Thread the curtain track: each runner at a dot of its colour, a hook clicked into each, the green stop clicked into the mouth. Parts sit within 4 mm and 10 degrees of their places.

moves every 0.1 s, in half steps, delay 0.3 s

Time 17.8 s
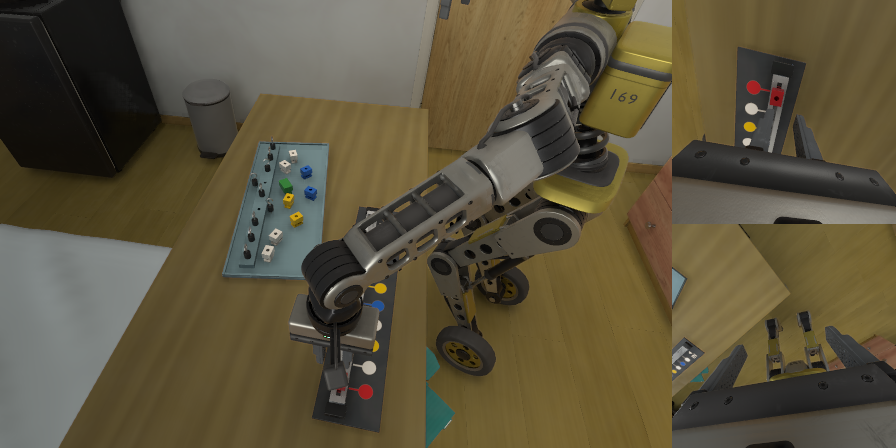C547 R570585513500600500558500581110e621542563 L499644324500600500402500520028e559568358

L451500588
L451500588502502500500
L451500588
L451500588500502500500
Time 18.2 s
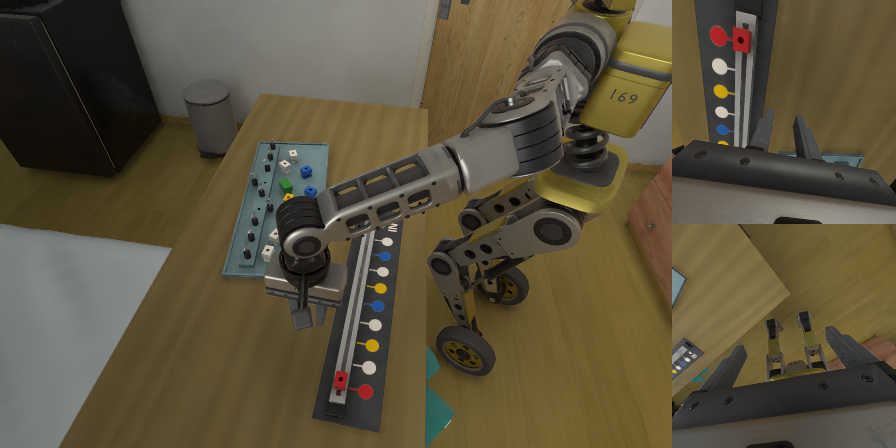C547 R570585513500600500558500581110e621542563 L489644342500600499402500521028e556569360

L451500586500504500500
L453500586
L455502582500502502500
L460506567e463548539
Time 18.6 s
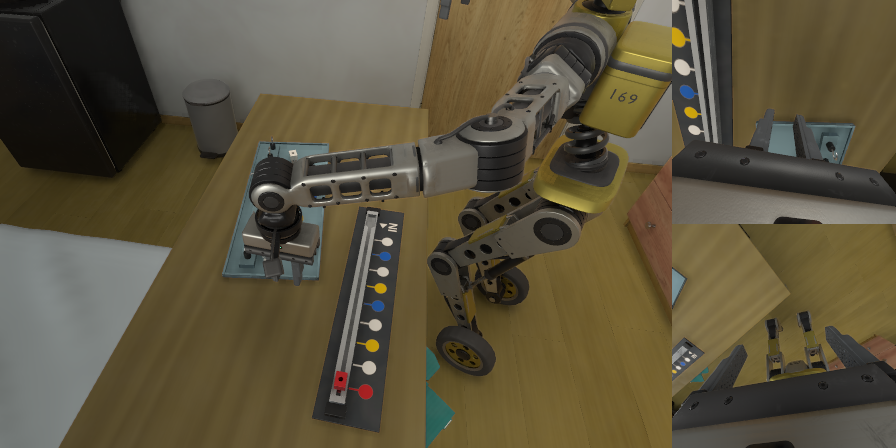C547 R570585513500600500558500581110e621542563 L478644361501600500403501523028e550577363

L470512549e469530535
L483512529500502500500
L492512512
hold
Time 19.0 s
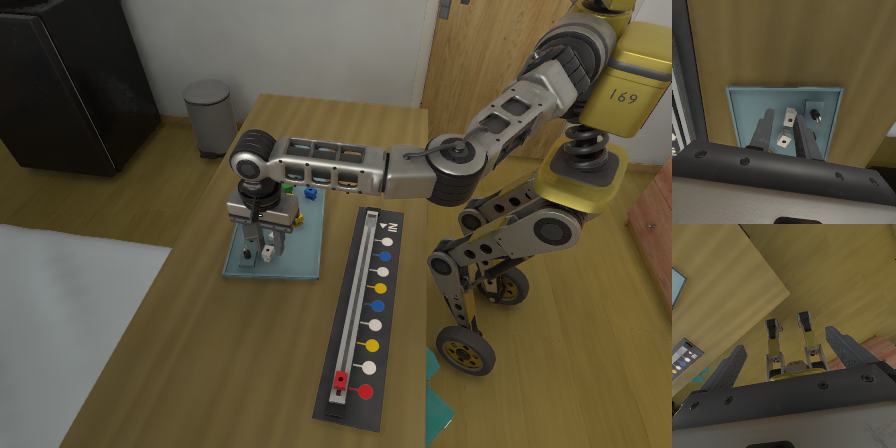C547 R570585513500600500558500581110e621542563 L469645378500600500403500524028e542590370

hold
hold
L502512500
L500524500
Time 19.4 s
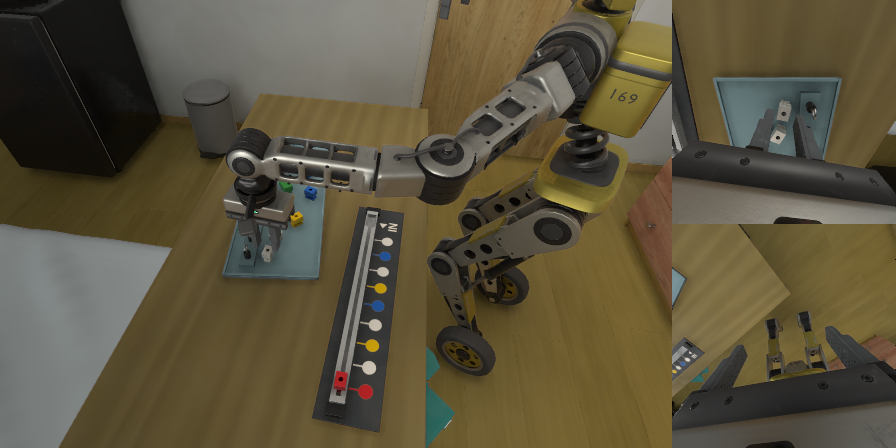C547 R570585513500600500558500581110e621542563 L467647380500600500403500525028e539593374

L500526500
L500520500
L500512500
L500506500
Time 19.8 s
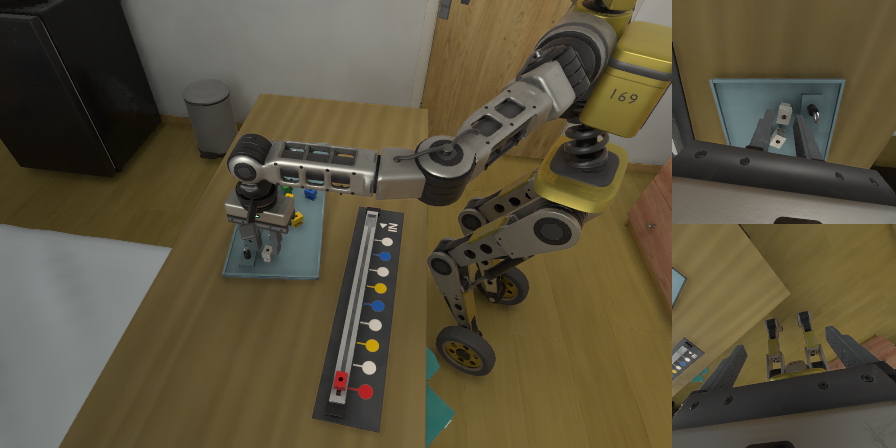C547 R570585513500600500558500581110e621542563 L467650380500600500403500525028e539594374

hold
hold
L500500500500500500472
hold
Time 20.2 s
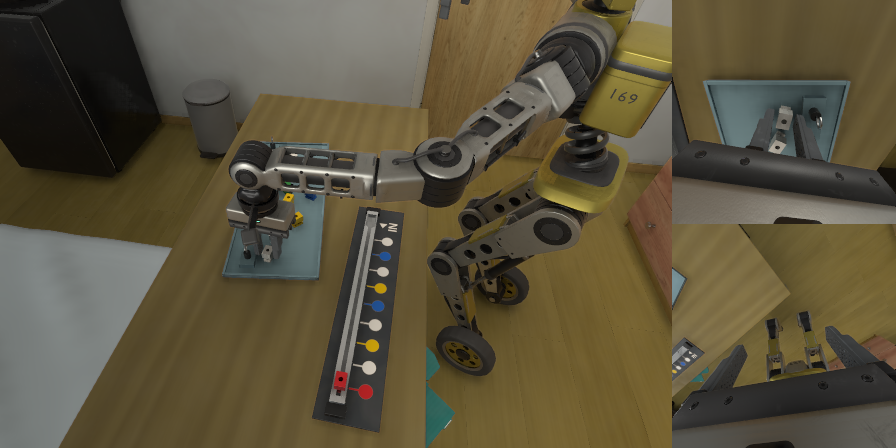C547 R570585513500600500558500581110e621542563 L468652380500600500403500525028e539594374

hold
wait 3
L500488500
L502474500
L510462504
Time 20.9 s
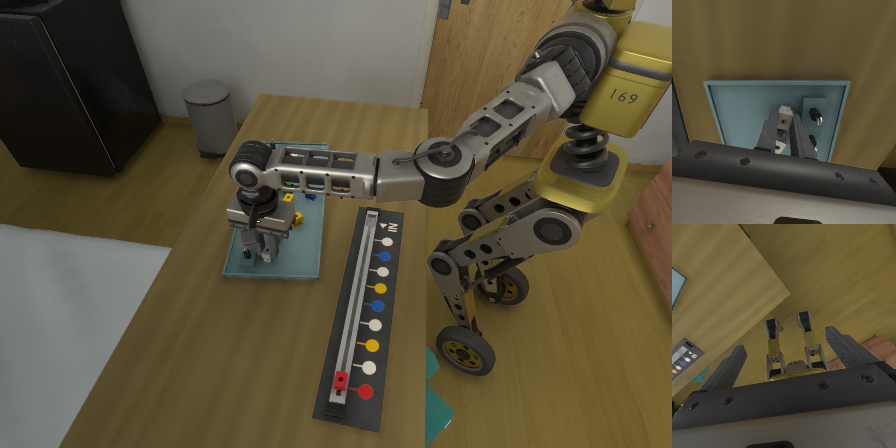C547 R570585513500600500558500581110e621542563 L468652380500600500403500525017e539594374

L522460509500498500500
L545472521
L565488530500498500500
L581498537500498500500
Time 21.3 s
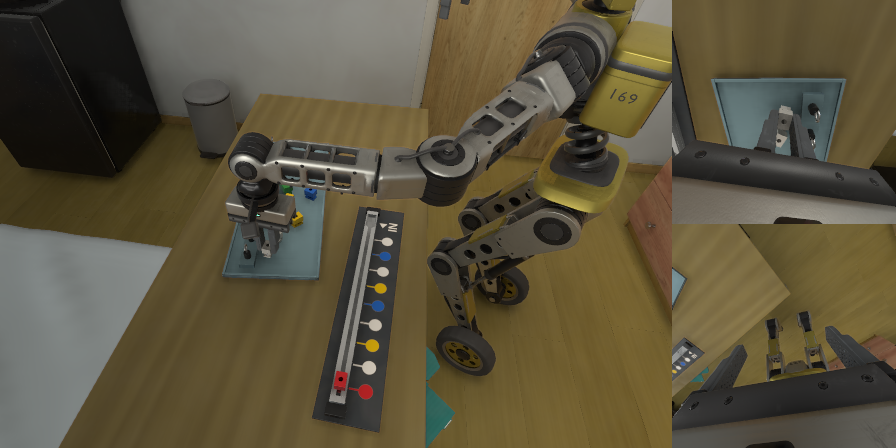C547 R570585513500600500558500581110e621542563 L468648380500600500403500525017e540592372

L591502543
L596502545502498498500e549422476
L595502543502496498500e547436482
L595500543e542446489
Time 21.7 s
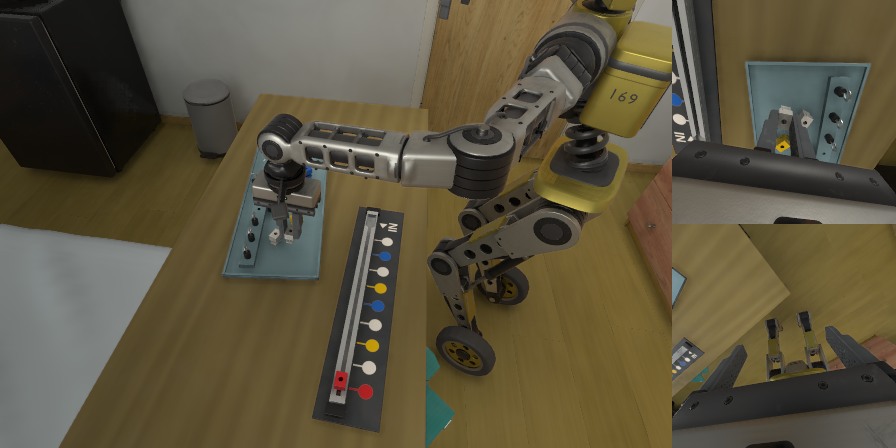C547 R570585513500600500558500581110e621542563 L481644386499600499403499523017e549579363

L593500543502498498500
L585502539
L573504536502498500500
L553508526500496500500
